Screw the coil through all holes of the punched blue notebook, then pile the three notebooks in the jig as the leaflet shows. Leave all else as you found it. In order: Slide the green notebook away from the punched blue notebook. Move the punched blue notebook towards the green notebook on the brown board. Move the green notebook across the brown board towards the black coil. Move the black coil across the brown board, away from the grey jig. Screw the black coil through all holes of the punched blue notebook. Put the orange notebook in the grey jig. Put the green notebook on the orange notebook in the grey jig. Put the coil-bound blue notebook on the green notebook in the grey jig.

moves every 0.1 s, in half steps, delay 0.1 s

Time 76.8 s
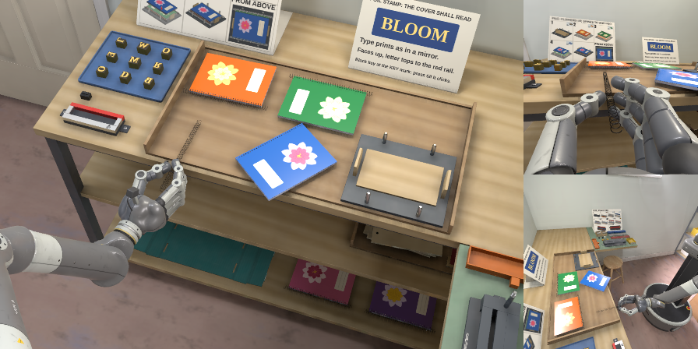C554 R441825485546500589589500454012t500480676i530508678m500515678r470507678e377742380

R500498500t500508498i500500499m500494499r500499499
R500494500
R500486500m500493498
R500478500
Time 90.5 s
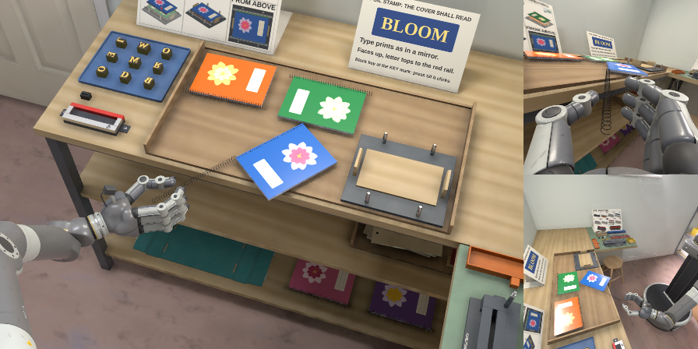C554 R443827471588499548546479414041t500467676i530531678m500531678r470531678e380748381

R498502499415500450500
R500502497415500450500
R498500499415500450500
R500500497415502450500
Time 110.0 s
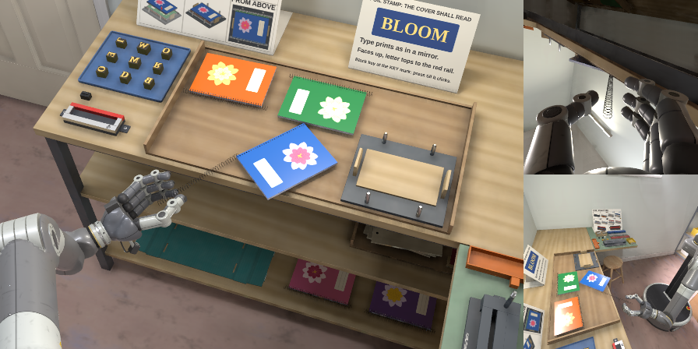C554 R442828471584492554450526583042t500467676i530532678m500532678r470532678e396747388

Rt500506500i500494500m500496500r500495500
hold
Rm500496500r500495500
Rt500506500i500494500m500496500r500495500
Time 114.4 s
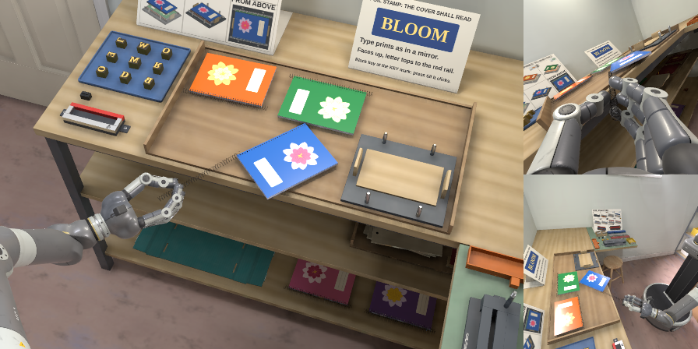C554 R442826472585497552546550427008t500488676i530506678m500520679r470509677e376748379

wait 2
Rt500502499m500496499
Rt500501500m500499500
Rt500499500i500502500m500501500r500502500
Rt500497500i500503500m500503500r500503500
Rt500496500i500505500m500504500r500505500
Rt500491499i500511500m500507499r500508500
Rt500485500i500519501m500513499r500515501
Rt500482500i500519501m500514499r500517501
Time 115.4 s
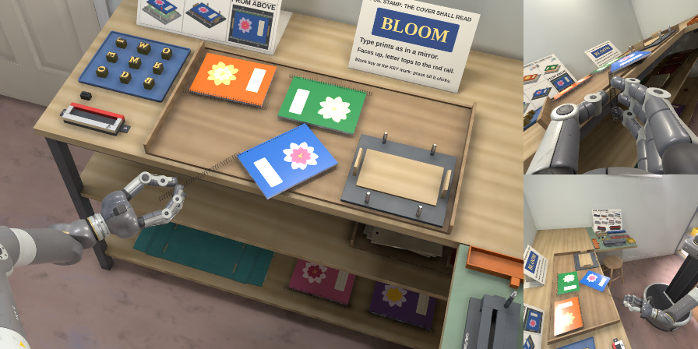C554 R442826472585497552546550427017t500484676i530510677m500524679r470514677e376748379

Ri500516501m500508500
Ri500509500m500501500
Rm500496500r500503500
hold
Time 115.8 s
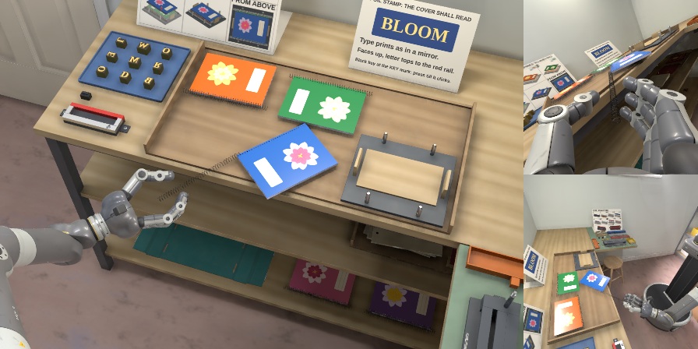C554 R442826472585497552546550427045t500467676i530530679m500536679r470530678e376748379

hold
R501500498498500499500
R501500498497500498500
R500500500497500498500
R500500500491500495500
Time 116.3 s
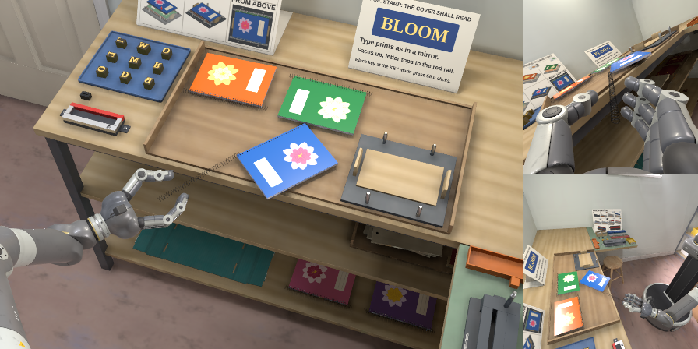C554 R443826472585497552547549426042t500466676i530532678m500532678r470531678e376748379

R500500500483500489500
R500500500468502480500
R500502500442504464500
R500502500423504452500
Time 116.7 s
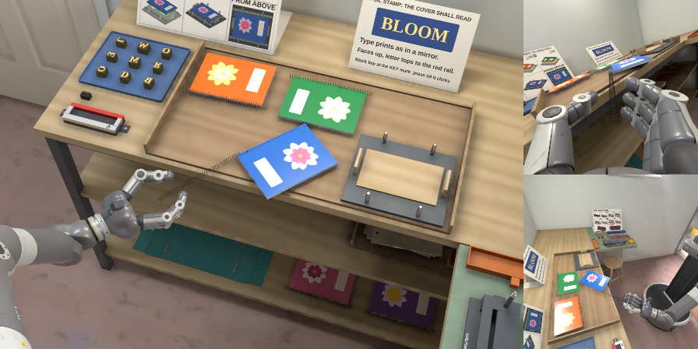C554 R442826472585497552550533420042t500466676i530532678m500532678r470531678e377747379

R500502500417502450500
R501502498417502450500
R500502500416504448500
R500502500416504448500
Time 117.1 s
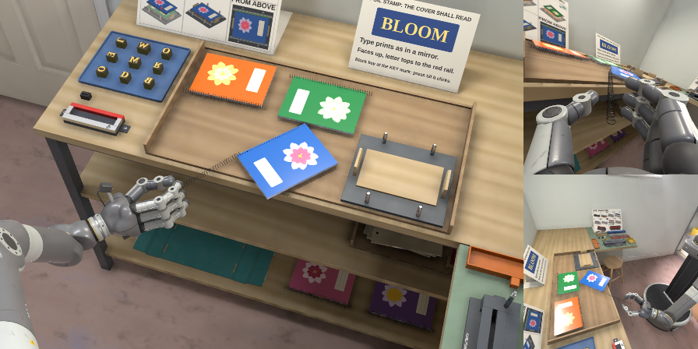C554 R442826472585496552547462420042t500466676i530532678m500532678r470531678e381746382

R500502500417504450500
R501502498417504450500
R500502500417504450500
R500500500417504447500
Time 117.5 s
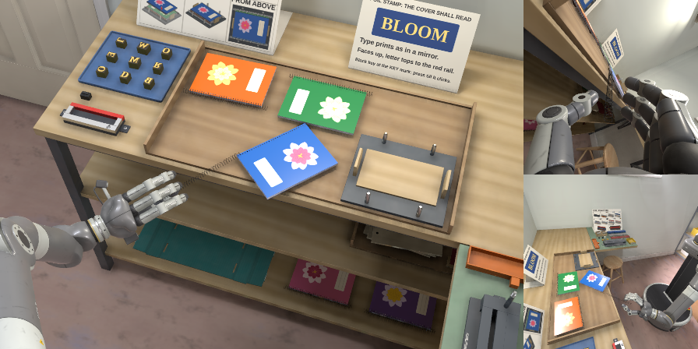C554 R442827472585495552518409463042t500466676i530532678m500532678r470531678e386746384

R500500500417504447500
R500502500417506450500
R500502500417506450500
R498502499417506450500
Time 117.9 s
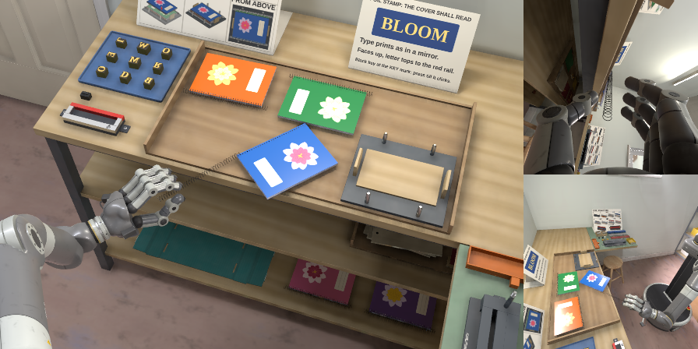C554 R442827472585494552478406525042t500466676i530532678m500532678r470531678e390746386

R500502497416506448500
R500502500416506448500
R500500500417506447500
R501502498419506448500
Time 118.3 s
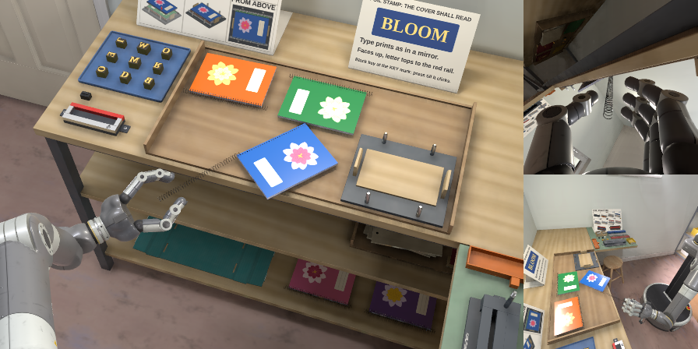C554 R442827472585494552451454574042t500466676i530532678m500532678r470531678e393747387

R501502498417506450500
R500502500433506459500
R500500500466502478500
hold
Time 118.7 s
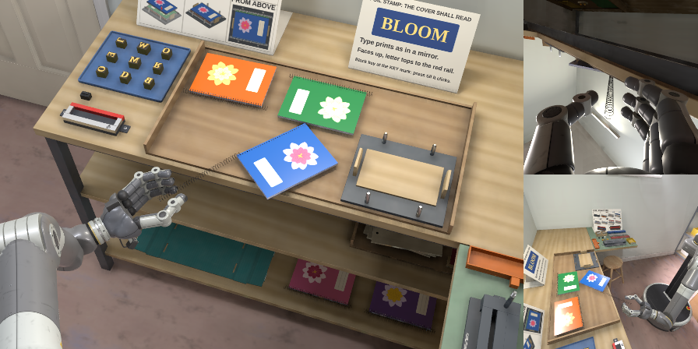C554 R442828472585493552451522584042t500466676i530532678m500532678r470531678e396747388

R500498500500500500500
R500500500
hold
Rt500506500i500495500m500494500r500494500
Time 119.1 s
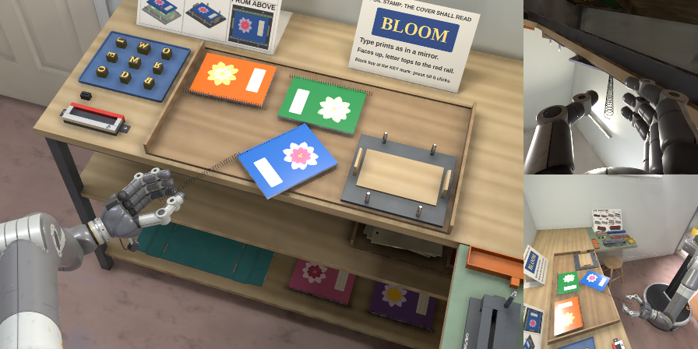C554 R442828472585493552451527583042t500466676i530532678m500532678r470531678e396747388

hold
Rt500506500i500495500m500494500
Rt500506500i500494500m500494500r500494500
Rt500506500i500495500m500494500r500494500
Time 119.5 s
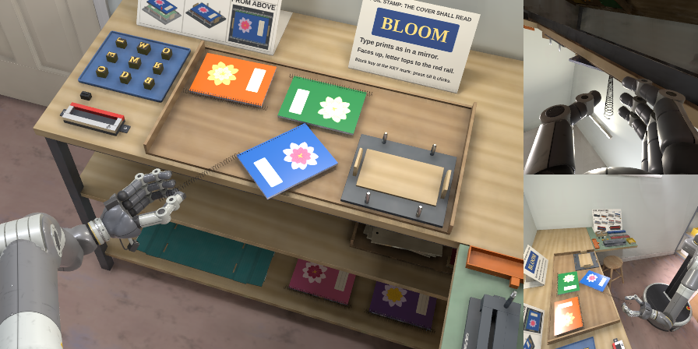C554 R442828472585493552451526583031t500471676i530527678m500526678r470526678e396747388

Rt500506500i500495500m500494500r500494500
Rt500506500i500494500m500494500r500494500
Rt500506500i500495500m500494500r500494500
Rt500506500i500494500m500494500r500494500
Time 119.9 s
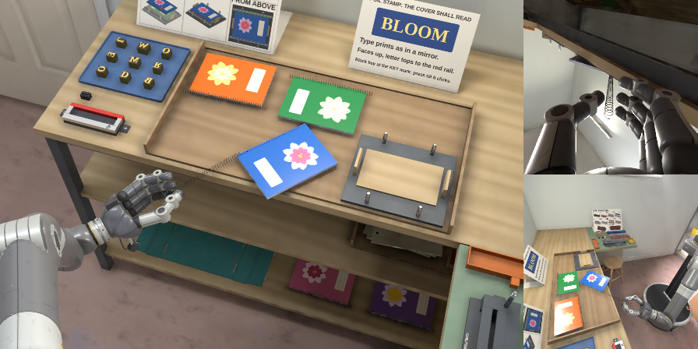C554 R442828472585493552451526583018t500478676i530521678m500519679r470519678e396747388

Rt500506500i500494500m500494500r500494500
Rt500506500i500494500m500494500r500494500
Rt500501500i500494500m500499500r500494500
Rt500500499i500494500m500499499r500494500
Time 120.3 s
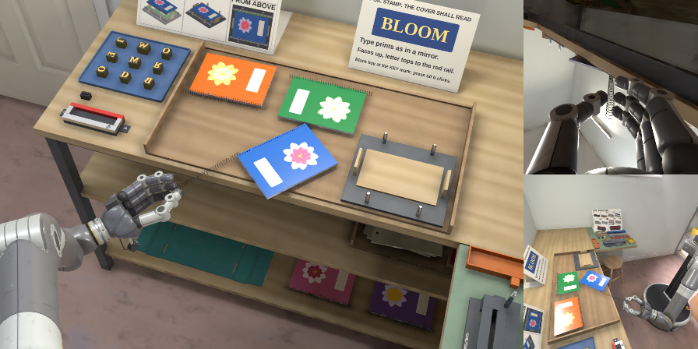C554 R442828472585493552451526583009t500482677i530514678m500515679r470512679e396747388

Ri500494500
R500498500t500505498i500499499m500496498r500499499
R499496502499500502500t500507498i500500499m500495499r500499499
R500492503498502506500m500495499
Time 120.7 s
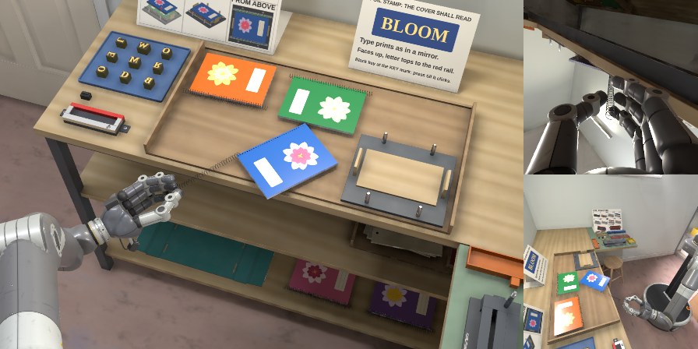C554 R442827472585493552451526583009t500482676i530509678m500515679r470507678e396747388

R499486504497502508500
R499484504497502508500m500494498
R500490503496502505500
R502494504498502503500
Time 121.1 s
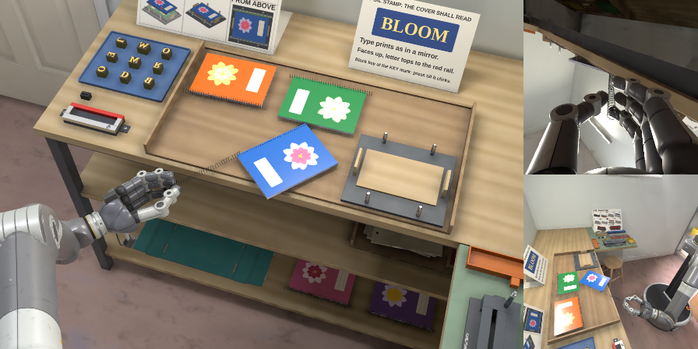C554 R441825473586498551451526583008t500484676i530510678m500516679r470507678e397742389

hold
hold
hold
R500500500502500501500t500505498i500499499m500493497
Rt500506498m500492497r500499499
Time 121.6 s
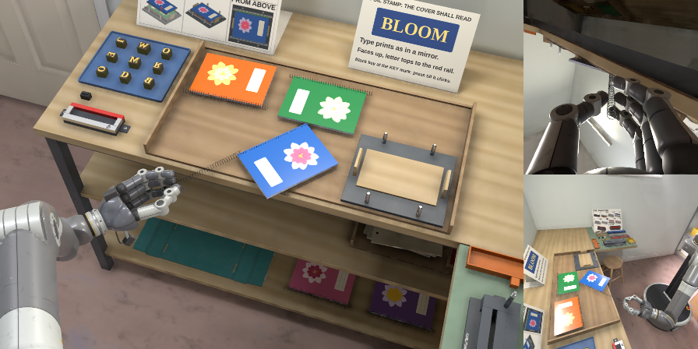C554 R441824473586499551451526583008t500484676i530510678m500516679r470507678e397740389

R500498500503500502500
R500498500508500503500
R500500500514500508500
R500502500524500514500
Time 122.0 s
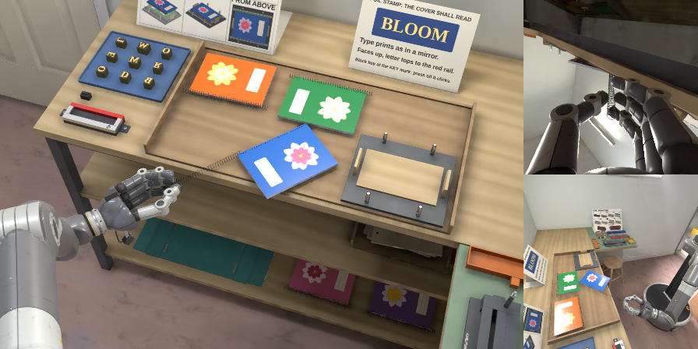C554 R441824473586499551450521584008t500484676i530508677m500516679r470506677e397740389

R500500500549500529500
R501500498573500543500
R500498500584500549500
R500500500585500550500
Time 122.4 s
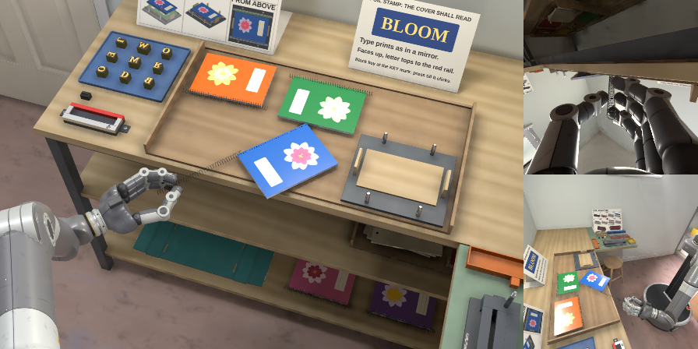C554 R442825473586500551451471582008t500484676i530508677m500516679r470506677e395740389

R502500501585500550500
R500500500585500550500
R501500498587500551500
R501500498585500550500
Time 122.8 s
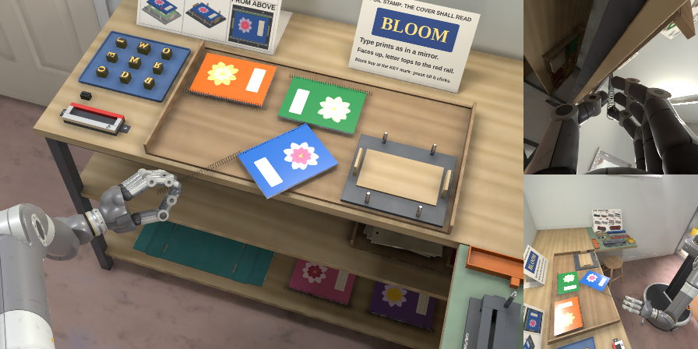C554 R442825473586500551475413542008t500484676i530508677m500516679r470506677e392741387

R500500500585500550500
R502500501585500550500
R500500500585500550500
R500500500585500550500
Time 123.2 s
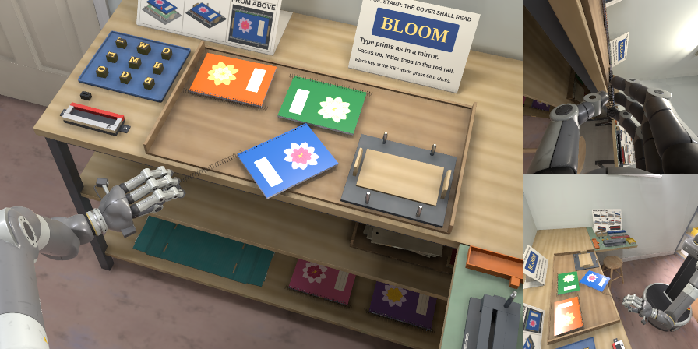C554 R442825473586500551512403478008t500484676i530508677m500516679r470506677e388741386

R500500500585500550500
R500500500587500548500
R500498500587500548500
R500500500585500550500
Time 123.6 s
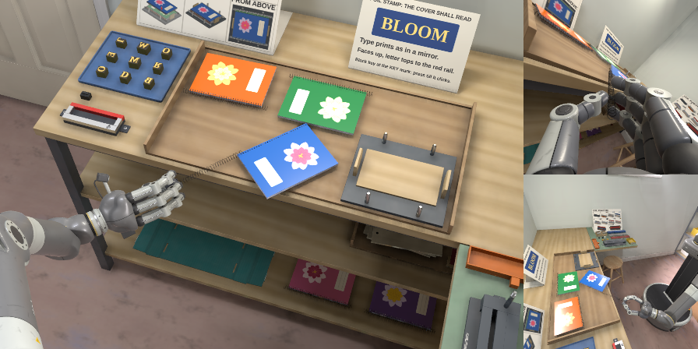C554 R442825473586499551543448426008t500484676i530508677m500516679r470506677e384743384

R501500498585500550500
R500500500585500550500
R502500501585500550500
R500498500585500550500
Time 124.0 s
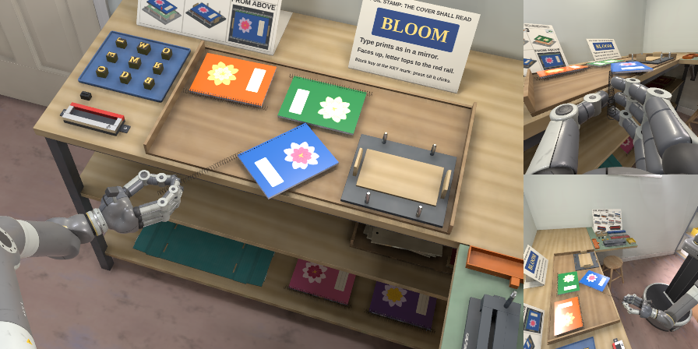C554 R442824474586500551549522416008t500484676i530508677m500516679r470506677e379744381

R500498500585500550500
R500500500585500550500
R501500498588500550500
R500500500581500546500
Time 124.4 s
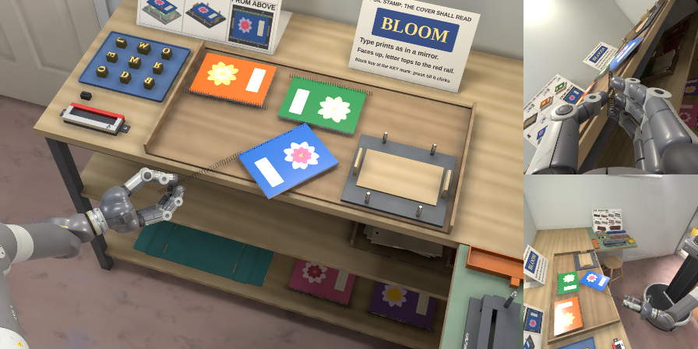C554 R442824474586500551528583452008t500484676i530508677m500516679r470506677e375746378

R500500500549500529500
hold
R501500498502500501500
hold
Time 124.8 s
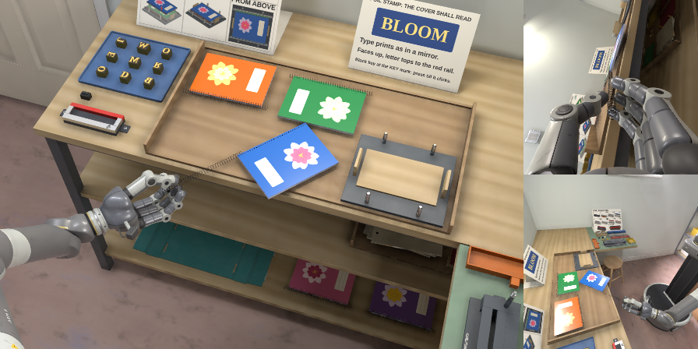C554 R442824474586500551512597480008t500484676i530509677m500516679r470506677e372749376

hold
Rt500504498m500494498
R500500500498500499500t500501499m500498499
R500500500497500498500t500499500i500501500m500501500r500501500
R502500501494500495500t500498500i500503500m500502500r500503500
R502500501486500492500t500497500i500504500m500503500r500504500
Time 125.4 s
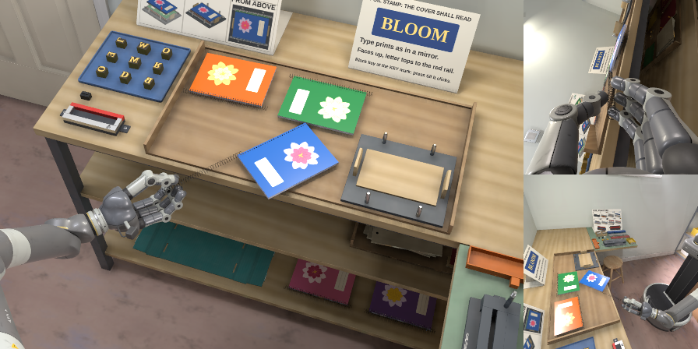C554 R442824474586499551513597479010t500483676i530509677m500517679r470507677e372748376

R500500500476500486500t500496500i500505500m500504500r500505500
R500500500448500472500t500489500i500513501m500510500r500516501
R500500500424500458500i500513501m500507499r500515501
R502498501415500450500t500493500
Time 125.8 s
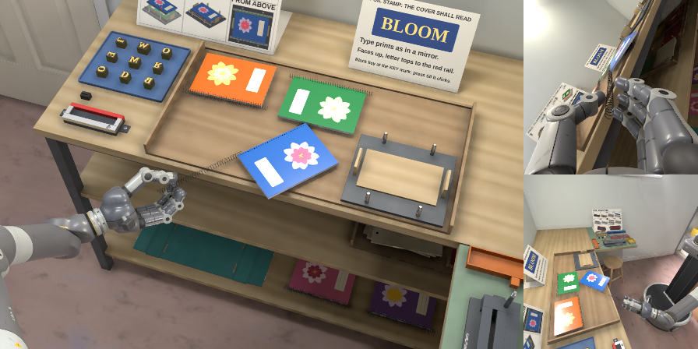C554 R442824474586500551529582451023t500477676i530517677m500523679r470516677e374747378

R503500500411500448500r500506501
R501500498411500448500
R500498500413500449500
R502498501413500449500
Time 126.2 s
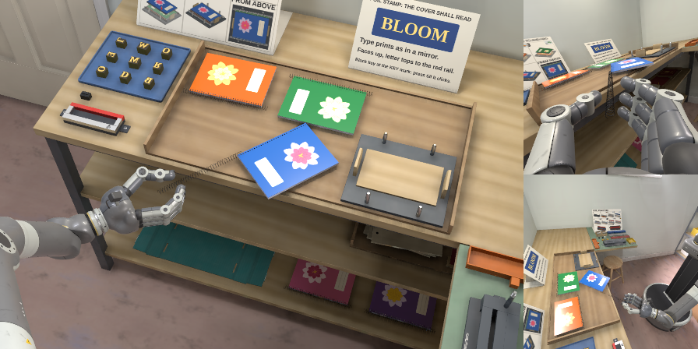C554 R442824474586499551550518415030t500472676i530525678m500526678r470525678e379744381

R502500501412500450500
R503500500412500450500
R500500500415500450500
R500500500416500451500
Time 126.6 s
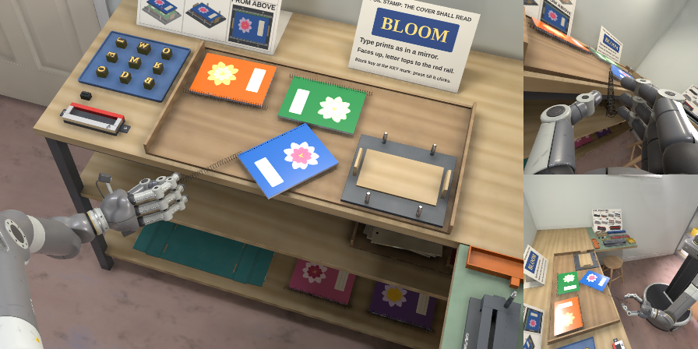C554 R443824474586500551542443429030t500472676i530525678m500526678r470525678e384742384

R500500500416500451500
R503498500416500451500
R503500500416500451500
R503500500416500451500
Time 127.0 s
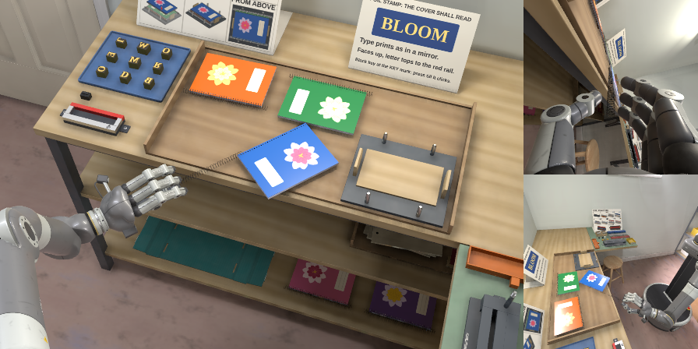C554 R443824474586499551510402481030t500472676i530525678m500526678r470525678e388741386

R500500500416500451500
R500500500416500451500
R501500498416500451500
R501500498416500451500
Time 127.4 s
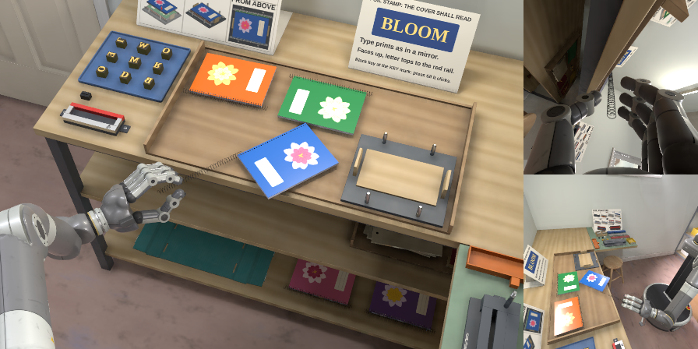C554 R443824474586499551474414544030t500472676i530525678m500526678r470525678e392741387

R502498501416500451500
R502500501416500451500
R503498500416500451500
R501500498416500451500
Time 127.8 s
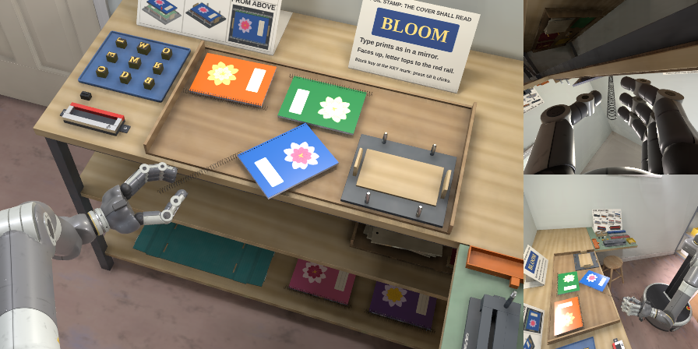C554 R443824474586499551451472583030t500472676i530525678m500526678r470525678e395740389

R500498500416500451500
R500500500416500451500
R502500501416500451500
R501500498416500451500
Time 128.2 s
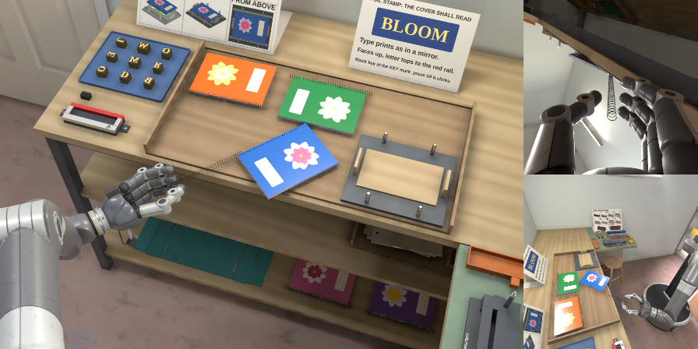C554 R443824474586500551454545577030t500472676i530525678m500526678r470525678e399739390

R501500498416500451500e541504510
R502500501422500453500e568510511
R504500501453500473500
R502498501485498490500
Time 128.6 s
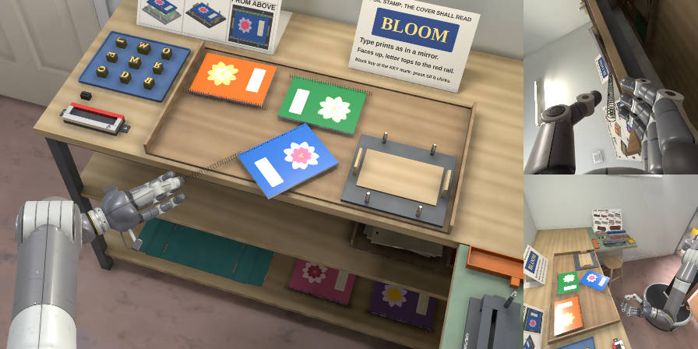C554 R443824474586501551479592534030t500472676i530525678m500526678r470525678e408740392

hold
hold
Rt500505500i500497501m500496500r500495500
R500500500504500501500t500506500i500496501m500495500
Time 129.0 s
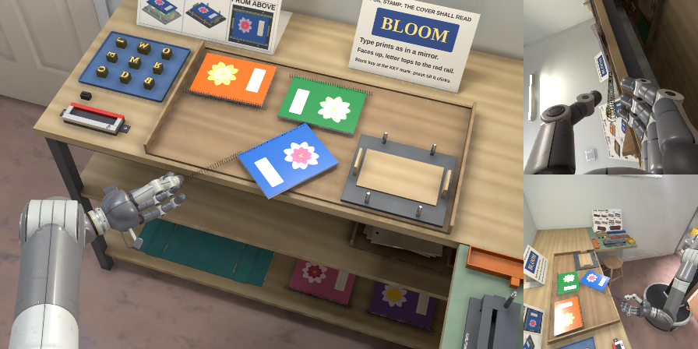C554 R443824474586500552481593531030t500472676i530525678m500526678r470525678e409740392

R500500500506500502500i500496500m500495500r500494500
R501500498506500505500t500506500i500494500m500495500r500494500
R501500498512500507500t500506500i500494500m500495500r500494500
R500500500524500514500t500506500m500495500r500494500
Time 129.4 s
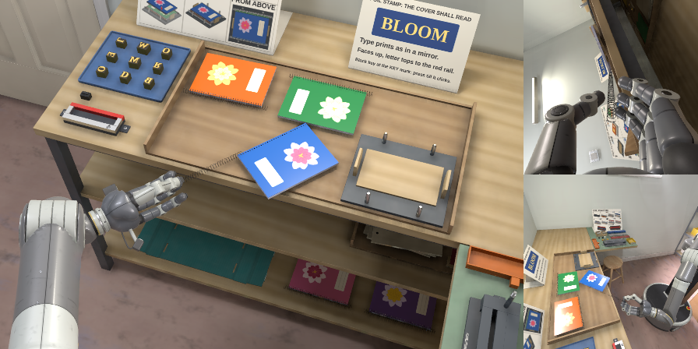C554 R443824474586500552478591536018t500479676i530520678m500520678r470518678e409740392

R500502500550500530500t500506500i500494500m500495500r500494500e464496494
R500500500575500544500t500506500i500494500m500495500r500494500e427490486
R497498500585500550500t500501500i500494500m500499500r500494500e427496483
R499496502586502553500i500494499r500494499
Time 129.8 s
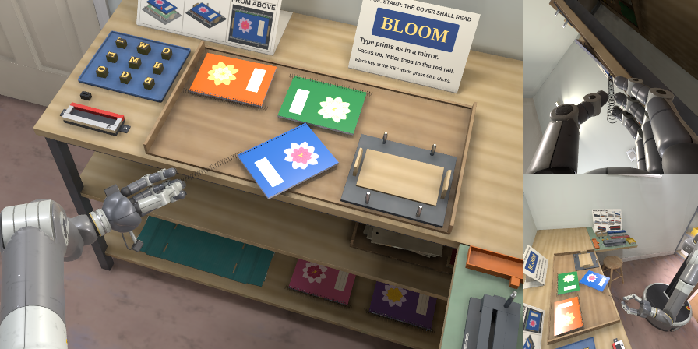C554 R443824474585499552458559569009t500484677i530513679m500516679r470511679e401740390

R502500501584502552500t500503499i500499500m500497499r500499500
R502500501583500550500t500507498i500499499m500496499r500499499
R500500497583500550500t500510497i500498499m500494499r500499499
R501498498584500549500t500510496m500493498r500497498
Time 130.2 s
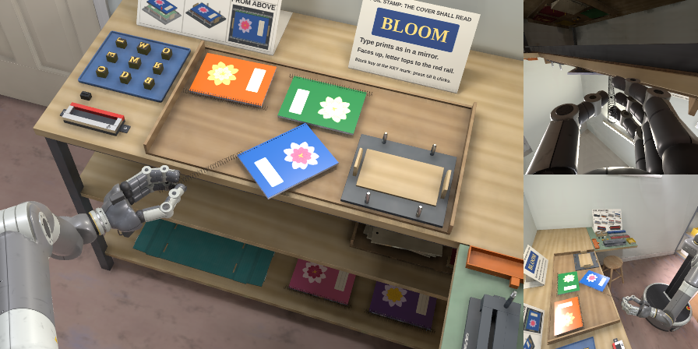C554 R444824474586500551449487585008t500485676i530510678m500517679r470508678e394740388

R500500500584500549500t500508497i500498499m500492497r500498499
R500500500583500550500i500498499m500491497r500498499
R500498500584500552500
R500500500585500550500
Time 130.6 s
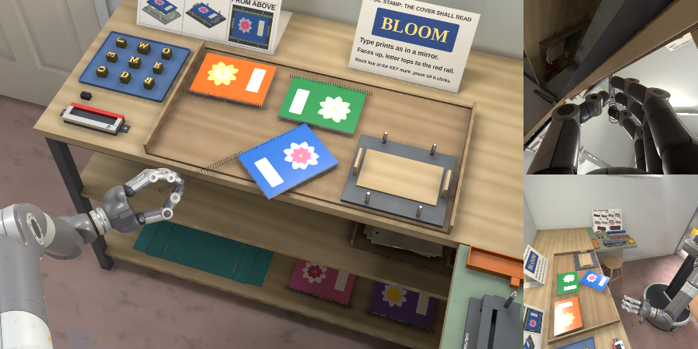C554 R444824474586500552467423555007t500486676i530507677m500517679r470506677e390740387

R502500501584502549500
R500500500583500550500
R501500498584500549500
R501500498584500549500
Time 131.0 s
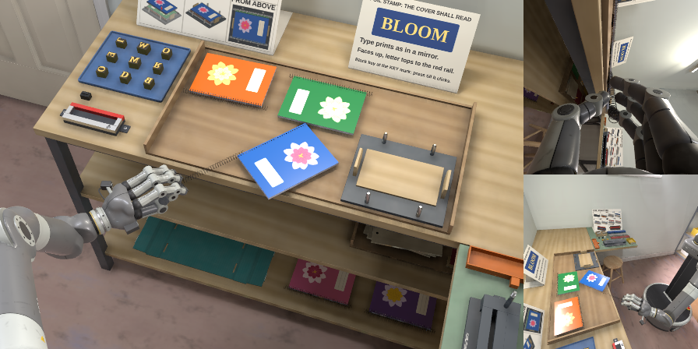C554 R444824474586500551503400494007t500486676i530507677m500517679r470506676e387741385

R500502500583500550500
R500500500584500549500
R500500500587500551500
R502500501589500552500
